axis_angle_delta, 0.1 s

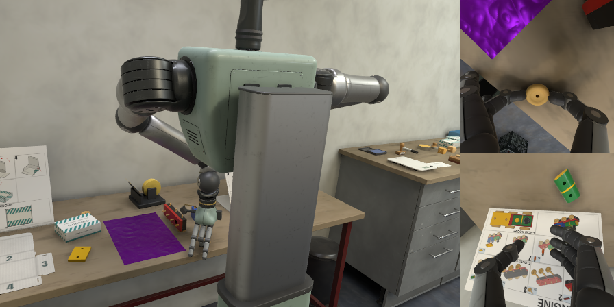R 421 -439 191, 36 -20 -91, 0 98 -21, 44, tips 0 -32 145, 23 29 146, 0 30 146, -23 29 146. L 306 -53 4, -1 0 -100, 73 -68 0, 31, tips 0 26 128, 23 -94 136, 0 -23 129, -23 -86 142. Base. Camera -696 482 669, 82 -50 -28, -50 -86 7

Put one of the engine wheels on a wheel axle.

right position: 0.0 0.0 0.0; thumb: 0.0 0.1 0.0; index: 0.0 0.0 0.0; middle: 0.0 -0.1 0.0; ring: 0.0 0.0 0.0
left position: 0.4 0.1 1.5; rotation: -0.13 -0.36 -0.92 1.1; gripper: 1.7; thumb: 0.0 -0.7 -0.3; index: 0.0 0.6 0.4; middle: 0.0 1.1 -0.4; ring: 0.0 0.2 0.1
base: 0.0 0.0 0.0
